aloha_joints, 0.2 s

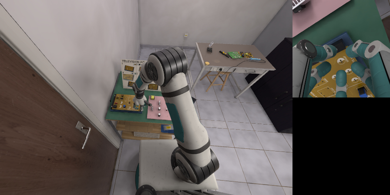R joints -28 40 111 1 29 -64, 494 231 89, 0 1 -100, 0 100 1, 32, tips 0 -25 147, 24 -7 146, 14 20 146, -14 19 146, -23 -8 146. Torso joints 761. Base. Camera 15 188 896, 58 -1 -82, -2 -100 0
[-0.481, 0.693, 1.934, 0.025, 0.508, -1.111, 0.21, 0.000, -0.025, 0.147, 0.024, -0.007, 0.146, 0.014, 0.020, 0.146, -0.014, 0.019, 0.146, -0.023, -0.008, 0.146, 0.761, 0.000, 0.000, 0.000]

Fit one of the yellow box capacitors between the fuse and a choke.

[-0.399, 0.646, 2.034, 0.008, 0.461, -1.214, 0.21, 0.000, -0.024, 0.147, 0.024, -0.007, 0.146, 0.014, 0.020, 0.146, -0.014, 0.019, 0.146, -0.023, -0.008, 0.146, 0.761, 0.000, 0.000, 0.000]
